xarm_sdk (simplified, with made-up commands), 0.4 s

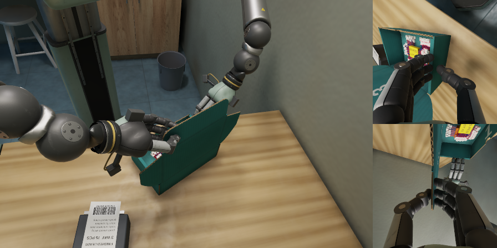R 615 -66 1062, 12 84 -53, -98 1 -20, 0, tips 0 -11 144, 23 6 147, 0 4 145, -23 3 145. L 533 145 885, 0 -57 -82, 1 82 -57, 6, tips 0 12 145, 23 -11 147, 0 -11 147, -23 -11 147. Base. Camera 868 -277 1515, -44 45 -77, 63 77 9
right.set_servo_cartesian([615.4, -66.2, 1062.3, -159.5, 55.8, -73.7])
right.set_gripper_position(0)
right.move_thumb(0.0, -11.3, 144.0)
right.move_index(23.0, 5.6, 146.7)
right.move_middle(0.0, 4.5, 144.9)
right.move_ring(-23.0, 3.0, 144.9)
left.set_servo_cartesian([533.2, 145.5, 885.0, -145.1, 0.1, 179.4])
left.set_gripper_position(38)
left.move_thumb(0.0, 12.4, 144.8)
left.move_index(23.0, -10.9, 146.9)
left.move_middle(0.0, -10.9, 147.0)
left.move_ring(-23.0, -10.5, 146.6)
base.move(0.0, 0.0, 0.0)

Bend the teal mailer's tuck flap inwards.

right.set_servo_cartesian([616.7, -66.9, 1058.4, -133.6, 47.8, -53.2])
right.move_thumb(0.0, 14.6, 128.6)
right.move_index(23.0, -13.5, 136.8)
right.move_middle(0.0, -6.8, 139.0)
right.move_ring(-23.0, -7.6, 139.2)
left.set_servo_cartesian([532.5, 145.1, 874.5, -146.1, -0.1, 179.7])
left.set_gripper_position(25)
left.move_thumb(0.0, 12.5, 144.5)
left.move_index(23.0, -8.9, 146.9)
left.move_middle(0.0, -8.7, 146.5)
left.move_ring(-23.0, -8.1, 145.6)
base.move(-0.1, 0.0, 0.0)
